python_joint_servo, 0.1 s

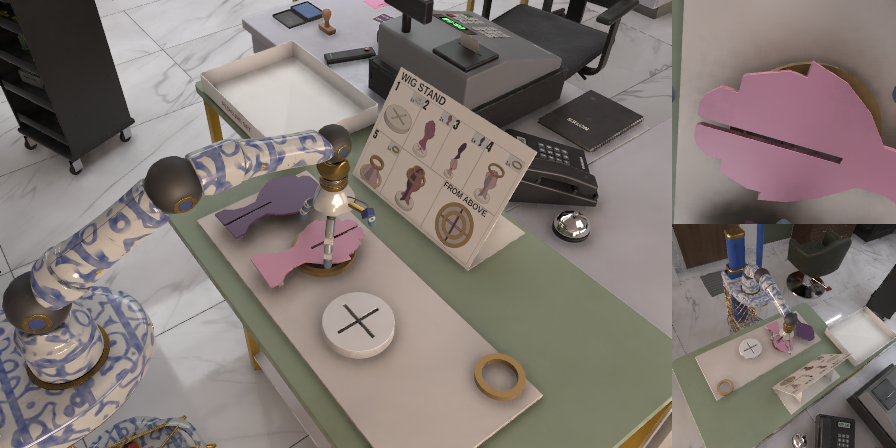R joints 19 51 22 58 -17 75 -165, 648 -85 60, -2 0 -100, -97 25 2, 142, tips 0 -91 141, 78 46 141, -78 45 141. Torso joints 524. Base. Camera 109 -873 1045, 40 58 -71, 81 -58 -2
arm.servo_j([0.324, 0.885, 0.376, 1.015, -0.296, 1.306, -2.888])
arm.gripper.move(0.142)
arm.move_thumb(0.000, -0.091, 0.141)
arm.move_index(0.078, 0.046, 0.141)
arm.move_middle(-0.078, 0.045, 0.141)
torso.move(0.524)
base.move(0.000, 0.000, 0.000)

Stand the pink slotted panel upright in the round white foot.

arm.servo_j([0.323, 0.887, 0.375, 1.022, -0.297, 1.297, -2.884])
arm.move_thumb(0.000, -0.087, 0.144)
arm.move_index(0.076, 0.044, 0.143)
arm.move_middle(-0.077, 0.044, 0.143)
